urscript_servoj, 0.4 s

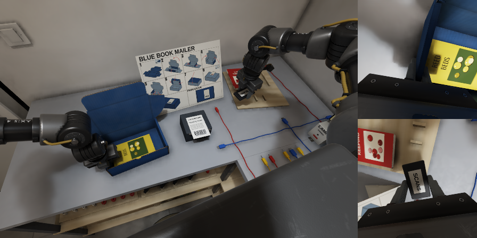R joints 93 56 -114 80 -68 -8 18, 546 -551 107, 11 -21 -97, -99 -12 -9, 51. L joints 85 16 -121 106 -60 -26 -1, 478 141 21, 22 1 -98, 3 -100 0, 9. Torso joints 783. Base. Camera 118 -29 670, 56 -22 -80, -37 -93 0
servoj([1.6240, 0.9755, -1.9975, 1.3986, -1.1811, -0.1437, 0.3193]) # right
rq_move(137) # right
servoj([1.4816, 0.2867, -2.1047, 1.8504, -1.0481, -0.4496, -0.0186]) # left
rq_move(235) # left
set_torso([0.783])
set_base([0.000, 0.000, 0.0000])

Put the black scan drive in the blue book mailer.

servoj([1.6704, 0.9738, -1.9569, 1.8640, -1.1896, -0.2538, 0.3799]) # right
rq_move(159) # right
servoj([1.4772, 0.2868, -2.1078, 1.8478, -1.0427, -0.4577, -0.0227]) # left
rq_move(255) # left
set_torso([0.784])
set_base([0.000, 0.000, -0.0004])
